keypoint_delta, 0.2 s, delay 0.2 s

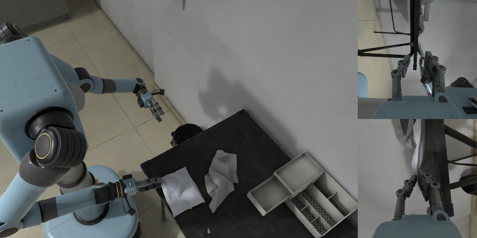R -54 1136 510, 94 17 31, -22 97 12, 2. L -67 1184 858, 54 2 -84, 2 -100 -1, 36. Camera 1185, 2 81 58, 100 -2 0

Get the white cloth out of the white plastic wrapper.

R488517498496507507498499504 L500500500
